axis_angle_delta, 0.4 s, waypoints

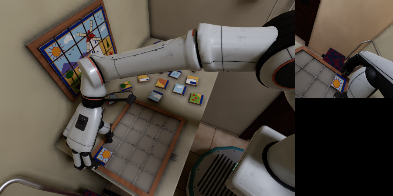R 566 420 900, -1 1 -100, -29 96 1, 67, tips 21 22 177, 34 110 178, 9 110 178, -14 56 91, -31 57 82. Base. Camera 291 413 1437, 46 -39 -79, -72 -69 -8

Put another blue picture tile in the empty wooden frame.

position: 2.0 -15.0 0.5; rotation: -0.38 -0.09 -0.92 2.0; gripper: 6.7; thumb: 0.0 0.0 0.0; index: 0.0 0.0 0.0; middle: 0.0 0.0 0.0; ring: 0.0 0.1 0.2; little: 0.0 -0.1 0.3
base: 0.0 0.0 0.0
